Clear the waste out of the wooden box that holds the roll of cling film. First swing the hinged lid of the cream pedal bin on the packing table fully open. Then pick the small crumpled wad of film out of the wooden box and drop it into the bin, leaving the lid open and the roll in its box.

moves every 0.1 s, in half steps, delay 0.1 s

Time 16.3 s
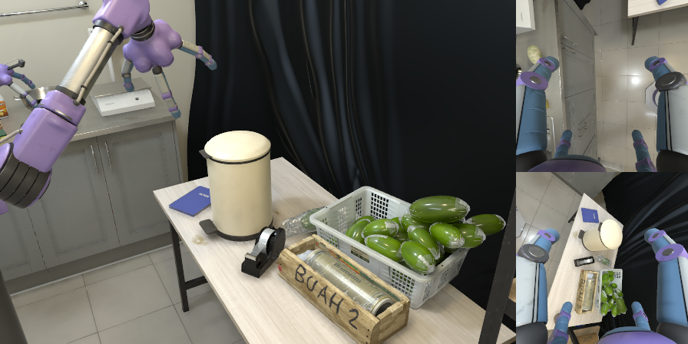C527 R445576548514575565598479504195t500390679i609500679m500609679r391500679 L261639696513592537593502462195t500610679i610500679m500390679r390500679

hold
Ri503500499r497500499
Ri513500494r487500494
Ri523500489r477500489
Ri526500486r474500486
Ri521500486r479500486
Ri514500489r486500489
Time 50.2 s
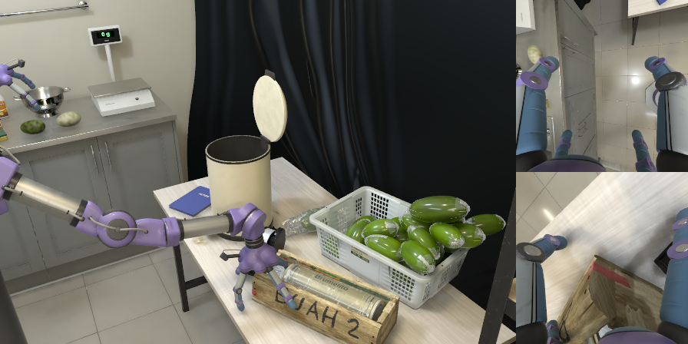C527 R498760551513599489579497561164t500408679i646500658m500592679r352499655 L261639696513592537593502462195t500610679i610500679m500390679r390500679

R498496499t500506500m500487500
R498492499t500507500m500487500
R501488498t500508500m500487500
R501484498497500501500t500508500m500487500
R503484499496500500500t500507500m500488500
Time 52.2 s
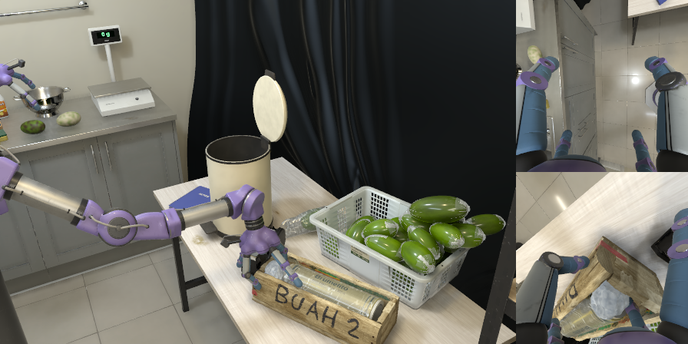C527 R502745552519596478573501568090t500455679i642500661m501565679r358500661 L261639696513592537593502462195t500610679i610500679m500390679r390500679

R507484504497496498500i492500506r508500506
R507484504495496497500
R505484503t500506498i496500503
R505486503496498500500i497500502r504500502
R504488500494496503500t500504499i497500502r503500502
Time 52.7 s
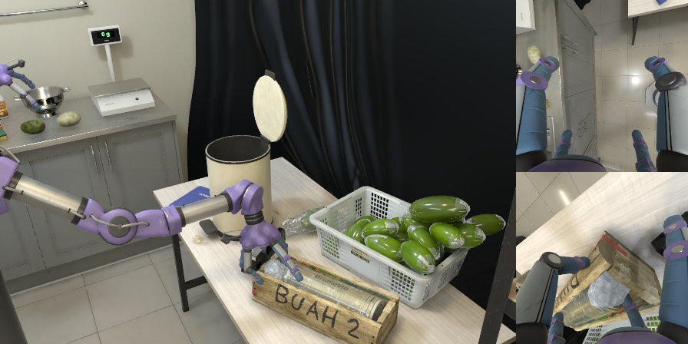C527 R503741553521594475571503570084t500459678i634500667m500563679r367500667 L261639696513592537593502462195t500610679i610500679m500390679r390500679

R503488502494496503500
R504486500495496501500m500495500
R503490499494494503500t500501500
R504490500494492503500t500503501i514500489m500490500r486500489
R505492503494492503500m500488500
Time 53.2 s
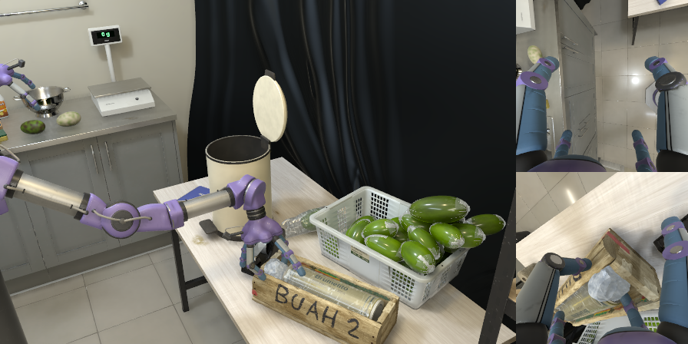C527 R505738553520593471567509574078t500462678i635500666m500559679r365500666 L261639696513592537593502462195t500610679i610500679m500390679r390500679

R506496501495492501500t500503501m500488500
R506498501497492498500t500502500m500487499
R504498500498492496500m500486499
R504500500499492497500t500501500m500486499
R506500501499492497500m500486499
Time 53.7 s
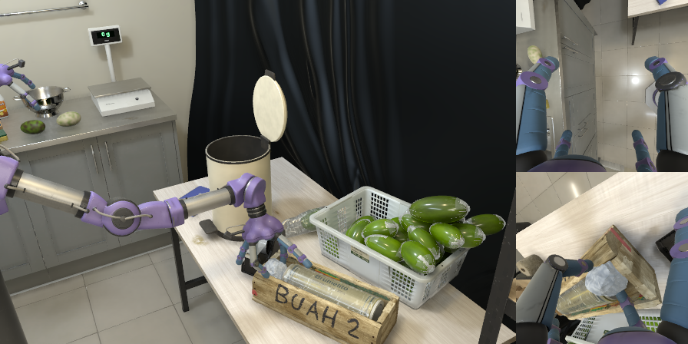C527 R506737554523592470561510578061t500465679i646500657m500546680r355500658 L261639696513592537593502462195t500610679i610500679m500390679r390500679

R505500499500494500500t500505499i498500502m500494498r502500502
R505502499500494500500t500507498i494500505m500495497r505500504
R504502500501492498500i492500506m500495497r506500505
R503502502t500504499i492500506r507500505
R505500503500496500500i494500505r506500504
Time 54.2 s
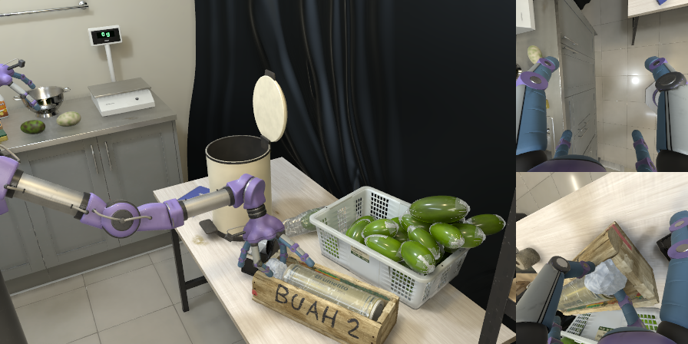C527 R507737554526592471557509582052t500470678i638500663m500542679r360500662 L261639696513592537593502462195t500610679i610500679m500390679r390500679

R506498506i496500504r505500504
R503500506499500502500i495500503
R501500505i497500502r503500502
R502500504r504500503
R502500501i499500500
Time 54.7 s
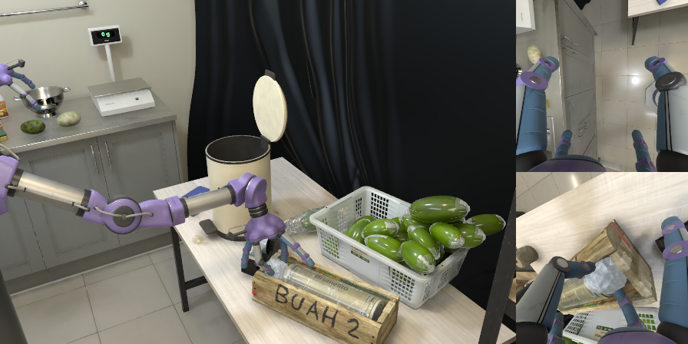C527 R508737555525592471556510582052t500470678i633500668m501541678r367500667 L261639696513592537593502462195t500610679i610500679m500390679r390500679

R502500501
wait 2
Rt500503499i499500501m499495499r501500501
Ri498500502r503500502
R501500503t500503499i497500502r504500502
R502498504t500503499i497500502
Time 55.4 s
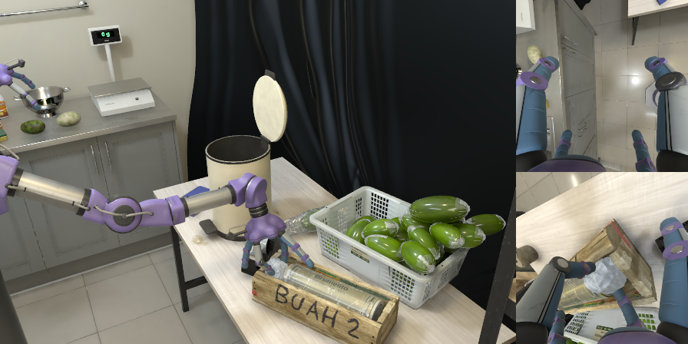C527 R509737555525592471556510582050t500470678i630500670m500540678r371500670 L261639696513592537593502462195t500610679i610500679m500390679r390500679

R502494504i497500502m500495498r502500501
R502490504
R502482504498500499500t500503499r501500501
R504472505
R502460504499500497500m500496499
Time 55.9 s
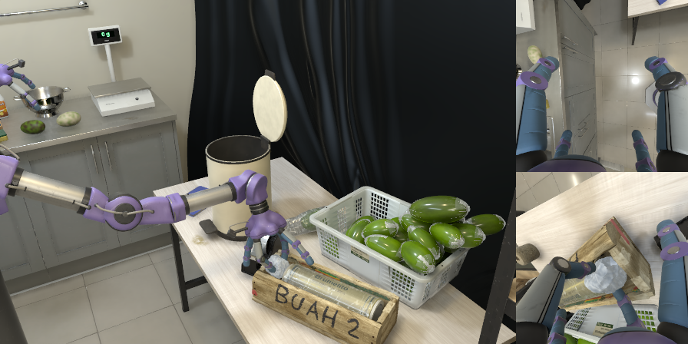C527 R509734557526592470556511582048t500471678i627500671m500539678r373500671 L261639696513592537593502462195t500610679i610500679m500390679r390500679

R501448505501500494500
R499440509502498492500
R498432520503498490500
R496428535504494493500
R493426551504492493500
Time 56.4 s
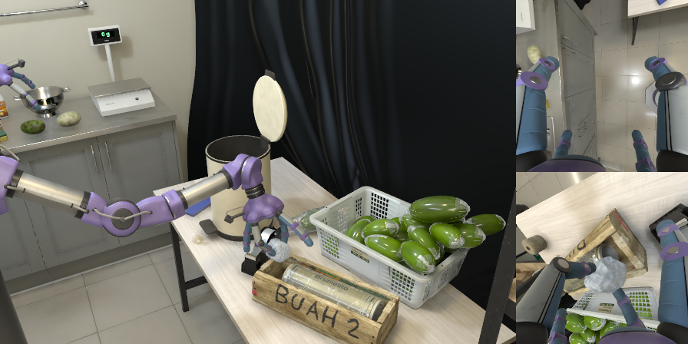C527 R509717561533591474554505584048t500472678i627500672m500539678r373500672 L261639696513592537593502462195t500610679i610500679m500390679r390500679

R492426565503488495500
R490428573505488496500
R489426577504486498500m500496499
R485428580504486498500
R484426579505486496500
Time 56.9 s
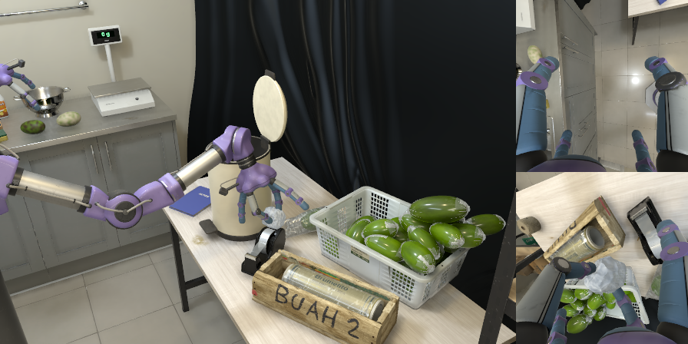C527 R507697581539590481544499590047t500472678i627500672m500539678r374500672 L261639696513592537593502462195t500610679i610500679m500390679r390500679

R483426576506486497500
R483426576506486497500
R480426577506486497500
R478426577506484497500m500496499
R476426576505484496500
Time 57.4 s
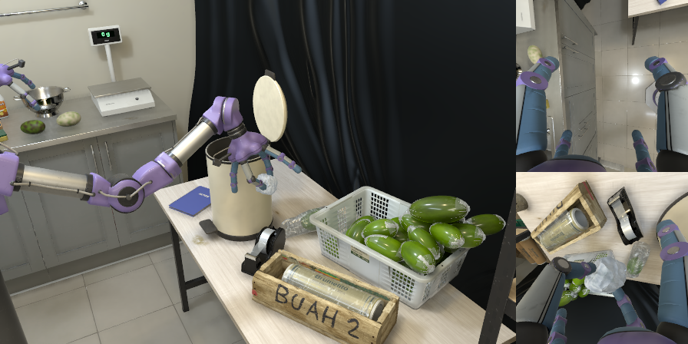C527 R501678601544589492531493595047t500472678i627500672m500539678r374500672 L261639696513592537593502462195t500610679i610500679m500390679r390500679

R474430575508486495500t500503499
R470432578508486495500
R468436578506484497500
R466440582506484497500
R462450584508484498500
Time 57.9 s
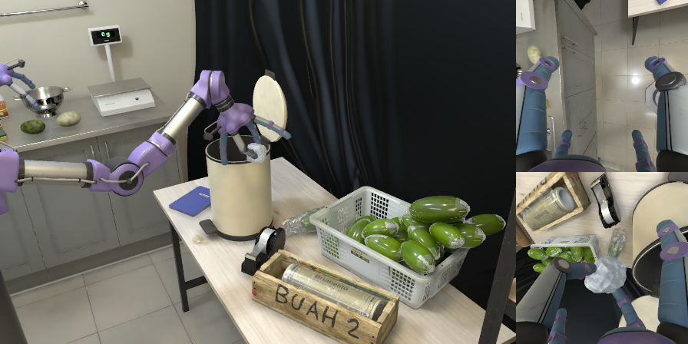C527 R494660622548588504518486598046t500472678i627500672m500539678r374500672 L261639696513592537593502462195t500610679i610500679m500390679r390500679

R458462587510484499500
R453476591510484499500
R451488592509484501500
R450500589509486501500
R451512583506486501500m500496498
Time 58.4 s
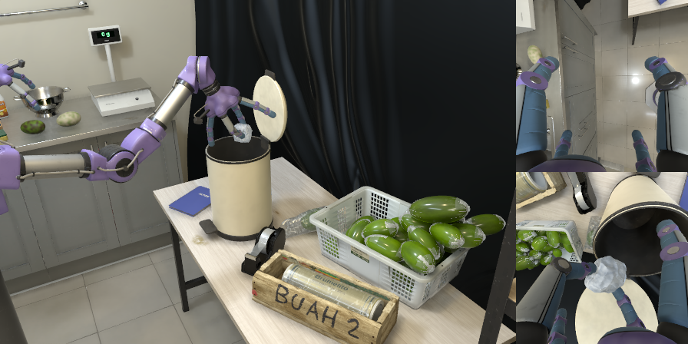C527 R481654647546587517504479598046t500472678i627500672m500538678r374500672 L261639696513592537593502462195t500610679i610500679m500390679r390500679

R458524571506488501500
R468534553506490501500
R481548533m500496499
R490556517502498501500
R495550509502498501500
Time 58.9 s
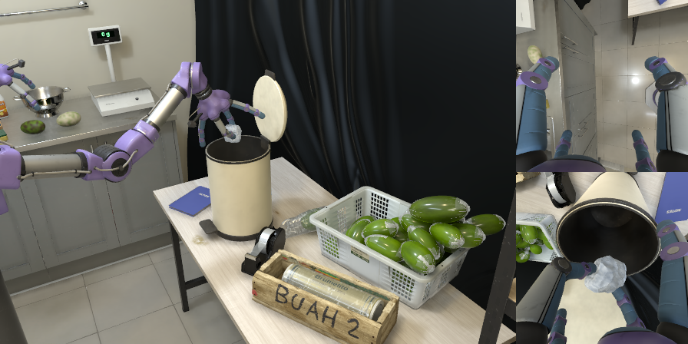C527 R474664659544587523497475597045t500472678i627500672m500538678r374500672 L261639696513592537593502462195t500610679i610500679m500390679r390500679

R497536501
R501520498
R500508500
hold
hold
